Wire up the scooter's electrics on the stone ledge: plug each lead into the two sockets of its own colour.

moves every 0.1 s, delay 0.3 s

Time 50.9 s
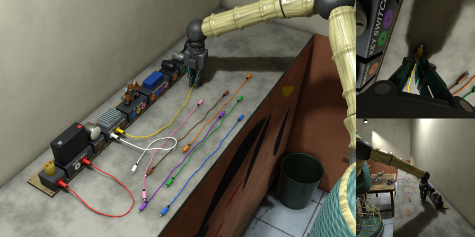C542 R523753585500600500593500463010e625645542

R478484445500469499500e493491494
R475491443499466500500e487494495
R472495445499465500500e482497495
R468498447500465500500e475501496
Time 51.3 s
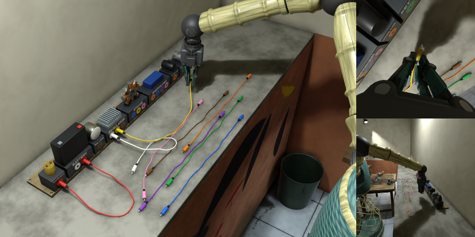C542 R517743570500600501600500493010e625641540

R464500448500465500500e470502495
R462502449500465500500e466503494
R462505452499466500500e464504493
R466509460499471501500e465507494
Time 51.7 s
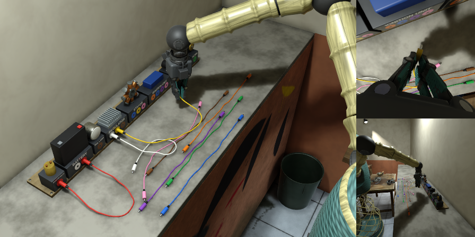C542 R504741547500600501590499544010e617639537

R471513471499478501500e470509496
R480515487500488501500e478510498
R488516500
R492511505
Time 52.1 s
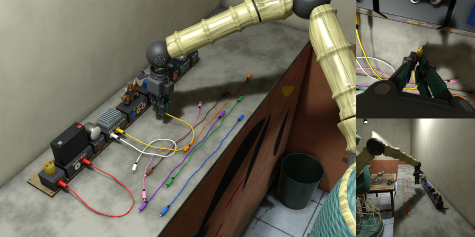C542 R489744528500600501561499580010e602641534

R494504504
R496500502500500500500
hold
hold
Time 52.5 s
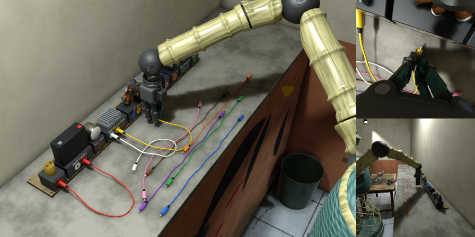C542 R483749527499600501555500584010e594644533

hold
hold
hold
R496499502
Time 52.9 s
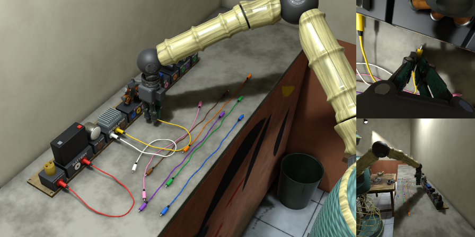C542 R483749528500600501555500584010e593645533

R493499504
R491500505
R491500505
R492499504
R493499504
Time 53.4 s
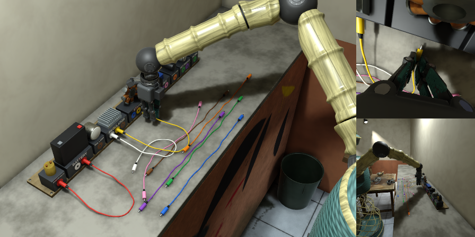C542 R481749529500600501555500584010e592645533

R492499504
R491499505
R489499507e495505501
R489500507
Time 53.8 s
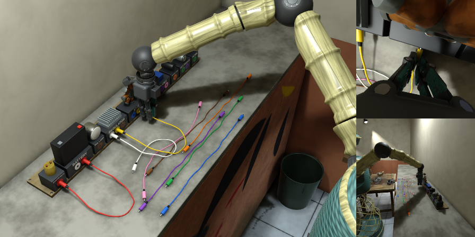C542 R478749531500600500555500583010e589646532

R489500506
hold
hold
R496500503
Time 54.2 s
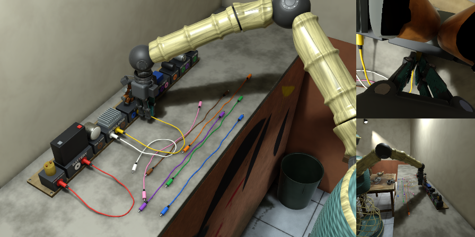C542 R477749532502600500555499584010e587648532

R501500500501500503510
R501499499
R501499498
hold
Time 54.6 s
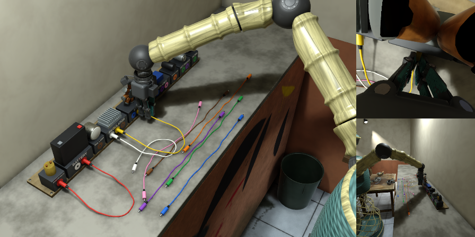C542 R477749532501600500555500583010e588647533

R501497499
R503489498
R506481494500498500513
R509479483500489500500e512493501
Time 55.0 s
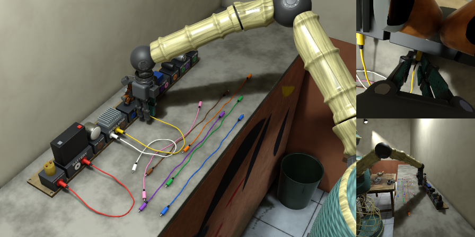C542 R477749531500600500555500584020e589647533

R509484473500479500500e511496502
R504492470500470500500e503501502
R496498470500464499500e495505501
R493501471500462499500e490507500
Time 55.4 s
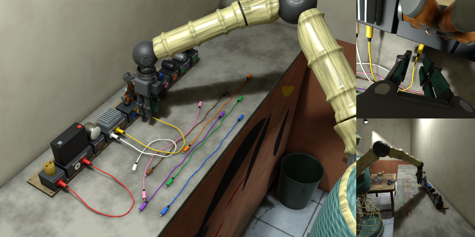C542 R479743528499600500549500587033e593644533

R492501470500462500500e489507500
R493499470500463500500e489508500
R494499470500463500500e488508499
R493501471500462500500e488507498
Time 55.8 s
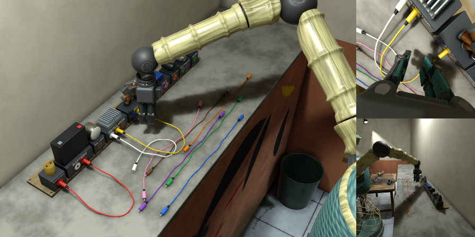C542 R479741515500600500500500600033e592645533

R492500471500462500500e487507498
R493501470500462500500e486507497
R493501470500463500500e486507496
R493503470500464500500e484508496
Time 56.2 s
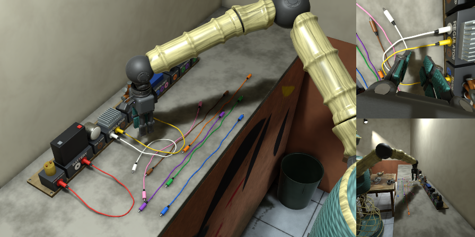C542 R476741503500600500446500584033e587648532

R493505471500467500500e484508496
R494511476500478500500e485508496
R496515483500489500500
R497512490500495500500
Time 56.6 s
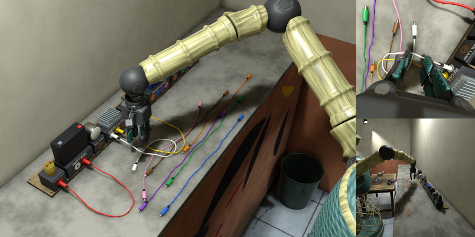C542 R472742490500600500409500542033e581651531

R499507494
R500503497
hold
hold
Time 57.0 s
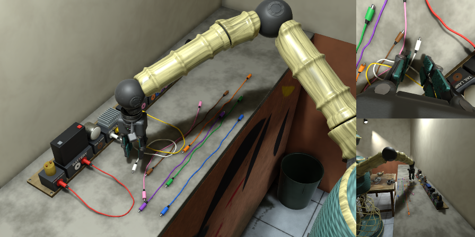C542 R470747482500600501402500520033e575654529

hold
R502507497499500500487
R503514494499499500500
R503517495
R501516498500499500500
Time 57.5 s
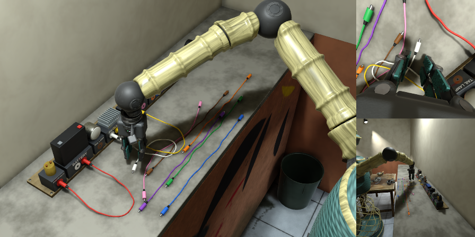C542 R470748481500600501402500520033e574654529

R500512500e497507502
R500508500e498506502
R500504500e499503501
hold
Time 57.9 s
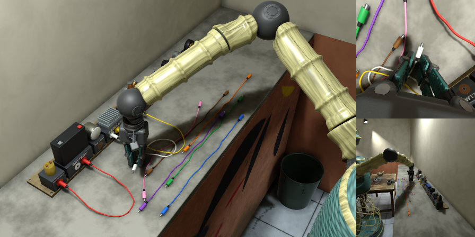C542 R471755480500600500402500519020e573657529

R500502499500500500480
hold
hold
hold
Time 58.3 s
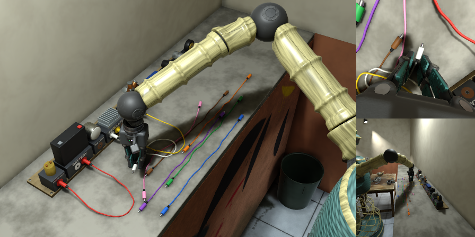C542 R471756480500600500402500519020e573657529

hold
hold
hold
hold
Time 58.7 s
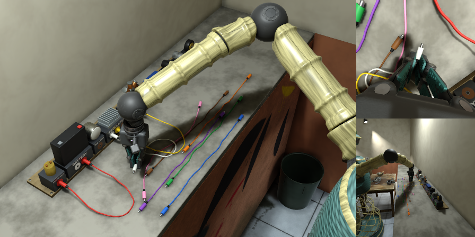C542 R472756480500600500402500519010e573657530

R500490500
R499478499500503500500
R493471493500514500500e501485492
R487472488500526500500e493484485
R483480485500533500500e488483481
R481487483499537501500e486483479
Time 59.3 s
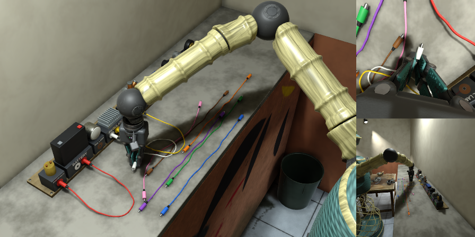C542 R471752480500600500402500521010e574655529

R481491483499539501500e484484477
R481493484499540501500e484485476
R481495483499540501500e484486475
R481499484500539501500e484487474
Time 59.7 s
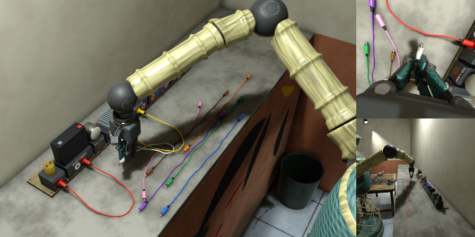C542 R464743474499600499422500563010e569648521

R481501484500539502500e483487472
R481502484500540502500e483487470
R481503483500539501500e482488469
R481504484500538501500e481490468
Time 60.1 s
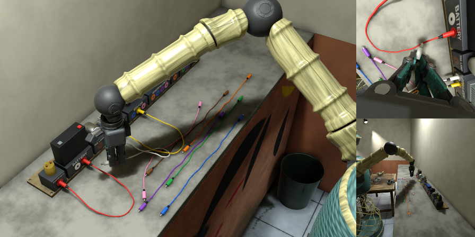C542 R456741467498600499471500596010e562642510

R481508487500535501500e482494470
R483511490500529501500e483499474
R486515497500517501500e486505485
R490516503500506501500e489509495
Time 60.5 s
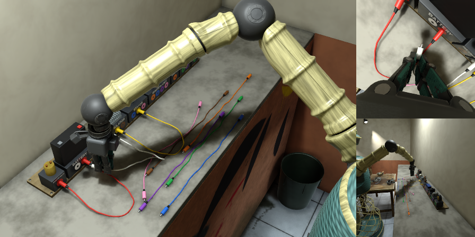C542 R447742460496600501529500596010e554637497

R492511505e493509501
R494505504e496506501
R497501502e498503500
Re499501500
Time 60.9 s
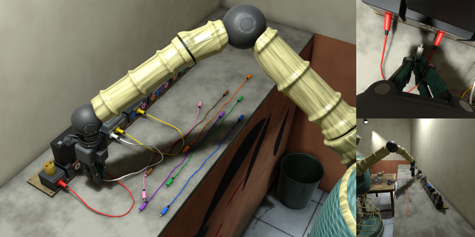C542 R441749459496600503555500583010e546640490

hold
hold
hold
hold
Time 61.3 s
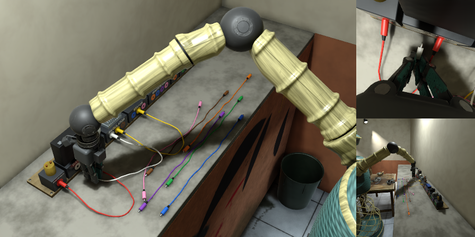C542 R439750460496600503555500584010e546640490

R496500502
R492500505
R491500505
R492500505
R493499504
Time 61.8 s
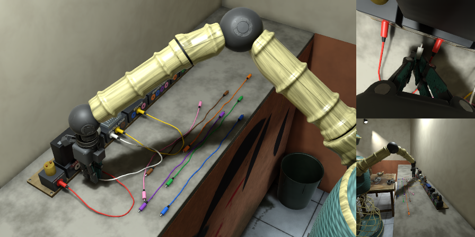C542 R438750461496600502555500584010e545641490

R493499504
R492500504
R491500505501500501500
R489500506
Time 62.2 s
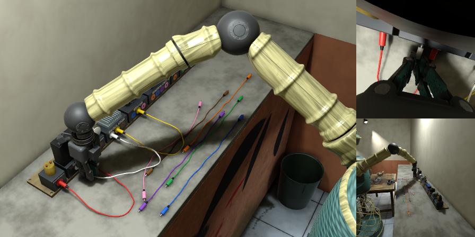C542 R435750463496600503555500584010e544643489

R488500507
hold
hold
R495500503e503499504
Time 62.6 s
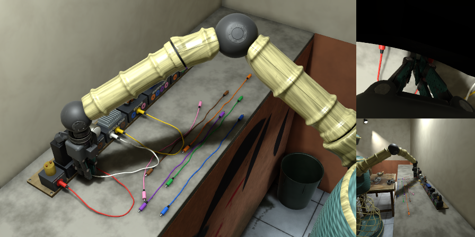C542 R434750464497600503555499583010e542644489

R500500499501500503511e506495503
R501499499
hold
hold
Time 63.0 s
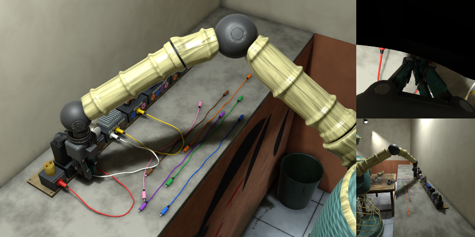C542 R434750464497600503555499583010e542645489

R501498499
R503490498
R508481497500500500512
R523479504500504500500
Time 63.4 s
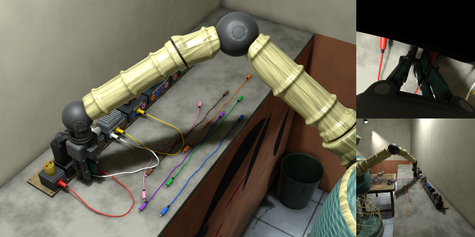C542 R434749463496600503555500583021e543644489

R538484515500510500500e531475516
R545492530499515499500e536477523
R545498540499517499500e537482525
R545501545499518499500e538484525
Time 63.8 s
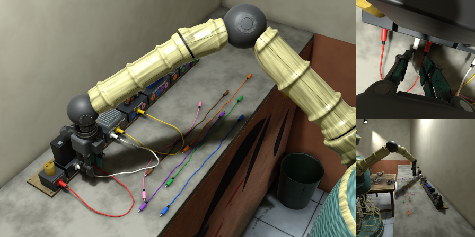C542 R441742464496600503559500581033e548638490

R545502545499518499500e538486523
R545501544499518499500e538487521
R545501545500519498500e538489520
R544501545500519498500e538490519
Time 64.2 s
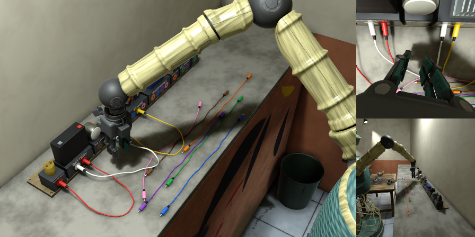C542 R463742484497600503579501561033e569627503

R544501545499518499500e539491518
R545501544499518499500e540492517
R546501544500519499500e540494516
R545501545500518499500e540495514
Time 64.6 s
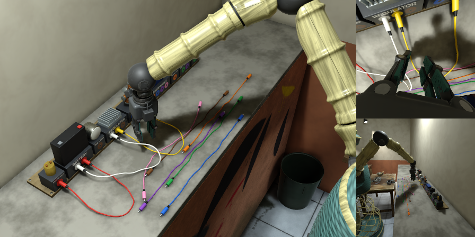C542 R482742503498600502593501537033e586623511

R544500545500518499500e539496513
R544500544499518499500e538497512
R543501544499518499500e537498510
R542503543500517499500e535500509
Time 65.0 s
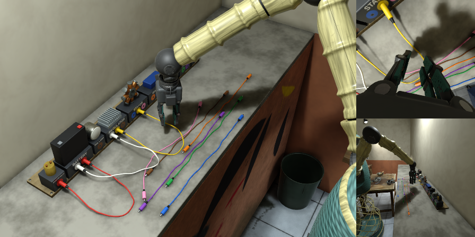C542 R500743520499600501599501513033e600621517

R538504539500515499500e531501508
R529505529500510499500e521501506
R519507519501506499500e512502505
R509507510e505502503
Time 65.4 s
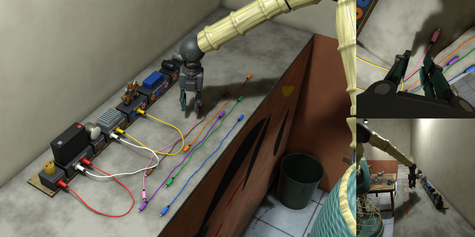C542 R519744538500600500599500487033e617621522

R505506505e501501501
R502503502
R500500500500500500500
hold
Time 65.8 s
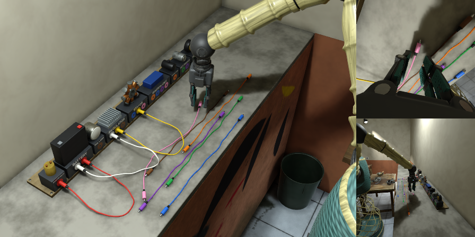C542 R526747546500600500598500479033e624622525

R500499499
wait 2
R497507502500501500488
R495515504500503500500
R496518503
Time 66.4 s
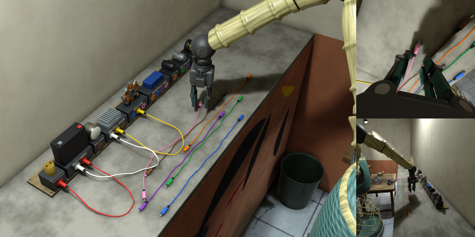C542 R527747546500600500598500479033e624622525

R498516501
R500512500e495505504
R500508499e497505504
R500504499
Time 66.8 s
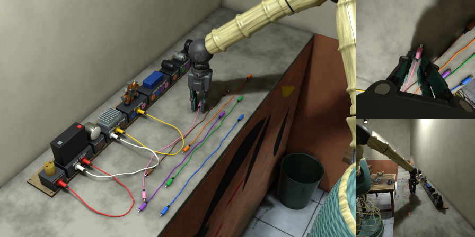C542 R525754548500600500597500477021e620624526

hold
R500502500500500500490
R500502500500500500490
R499502499500500500490
R500502499500500500489
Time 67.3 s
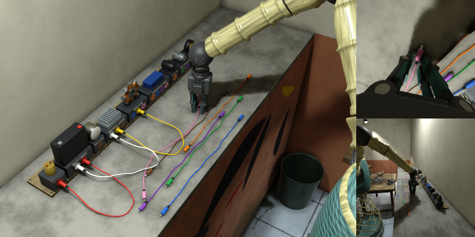C542 R525756548500600500597500477021e619626527

hold
hold
hold
hold
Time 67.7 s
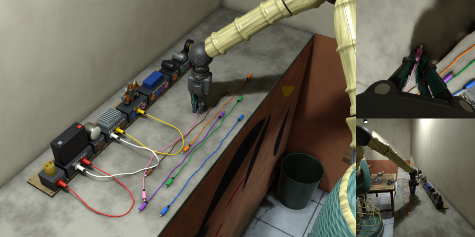C542 R525756548500600500597500477010e619626527

R500490500
R502479502
R510473515500497500500e524497502
R521474531501494500500e535505509
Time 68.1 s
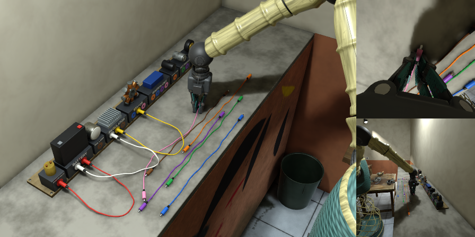C542 R525756548500600500597500477010e619626527

R530484545500492500500e539512514
R534493552500491500500e537517516
R534497553500491500500e534519516
R533496551501491499500e531519514
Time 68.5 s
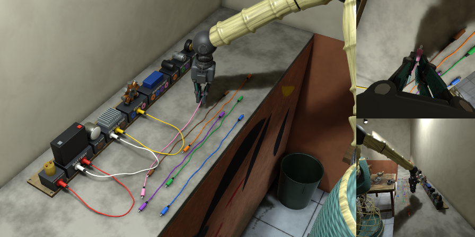C542 R529746554500600500598500481010e628625528

R534496551501491499500e528520513
R534496552501491499500e526520512
R534496554501490499500e524521511
R535497553501490499500e521520510
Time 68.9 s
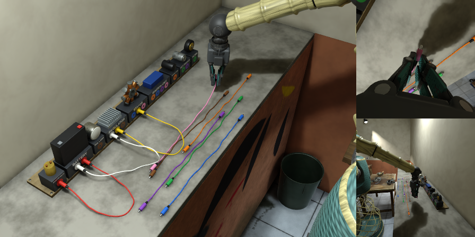C542 R544744577499600499600501495010e645633535

R534496552501490500500e518520510
R534495552501491500500e515521510
R533494552501490499500e511521509
R527494544502488499500e506518508
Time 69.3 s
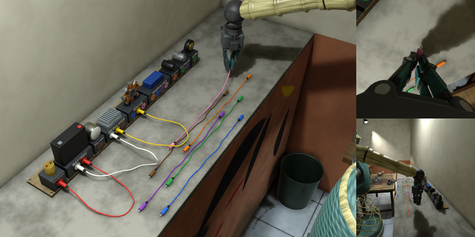C542 R559743600500600499600500509010e656643540

R500489511502484499500e498506503
R471483474501480499500e490493498
R455478453502479499500e485486496
R451477447501479500500e484491498
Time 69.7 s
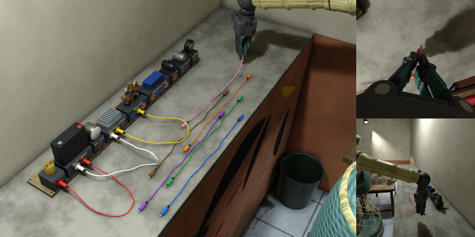C542 R574741622499600499597501525010e661652544

R450479444501480500500e481496501
R450484443501482500500e478500503
R449493444500485500500e475505505
R450503447500487500500e473510508
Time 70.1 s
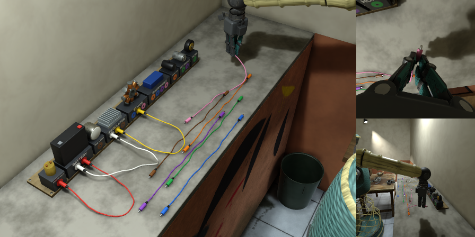C542 R560736611500600500585500553010e656645541

R451509451500489501500e472512509
R453514454499491501500e471513509
R454517457499491501500e469514509
R456519462499491501500e469514507
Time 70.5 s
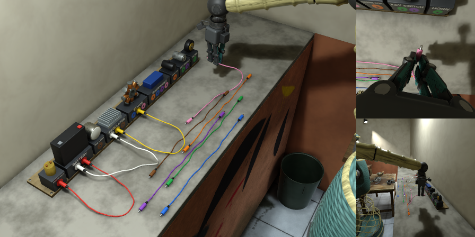C542 R537734587501600501569498573010e639637538

R463522473499493502500
R471525485498494502500
R483526501
R492526511
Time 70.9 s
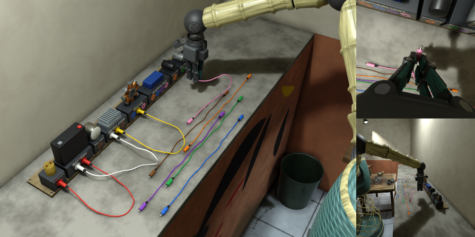C542 R519738568501600502559498580010e626637537

R493514507
R492503500
hold
hold
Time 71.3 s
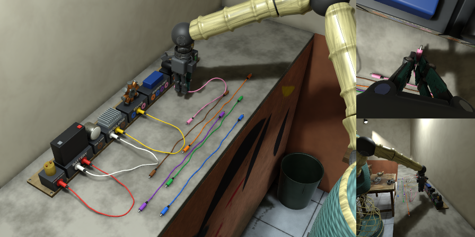C542 R510748566500600500555500583010e617642539

hold
hold
hold
hold
